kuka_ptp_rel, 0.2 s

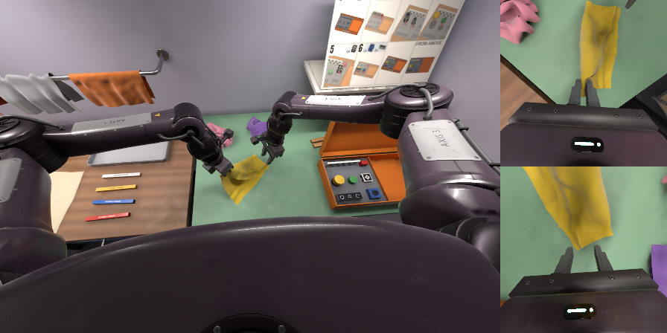R joints 80 29 -109 80 -60 4 31, 499 -119 60, -6 16 -99, 94 34 0, 40. L joints 78 35 -97 111 -71 -19 115, 420 64 136, 13 -14 -98, -74 -68 0, 9. Torso joints 797. Base. Head -6 62. Camera 121 -7 709, 47 -5 -88, -10 -99 0

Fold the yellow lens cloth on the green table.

R: PTP_REL {A1 0.38, A2 0.26, A3 0.00, A4 -0.90, A5 -0.30, A6 0.80, A7 -0.99}
L: PTP_REL {A1 1.24, A2 3.72, A3 0.82, A4 1.06, A5 0.33, A6 2.38, A7 -6.03}
L: GRIP(4.2)
